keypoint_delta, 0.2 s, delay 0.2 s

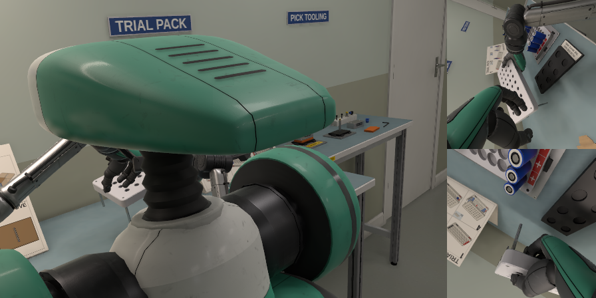R -138 338 1124, -51 -29 81, -15 96 24, 12, tips 18 31 124, 21 51 125, 4 64 126, -13 67 121, -28 57 110. L -253 315 880, -48 83 30, -54 0 -84, 32, tips 15 -24 124, 24 -71 126, 6 -70 125, -10 -41 66, -21 -39 60. Base. Camera 529, -2 27 96, 100 6 0

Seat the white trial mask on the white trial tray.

R453518544500530510503507500t507524491i499493497m500490496r500495499l499495499 L501499499497500497501500504t500500500i500500500m500500500l500500500 B500500500
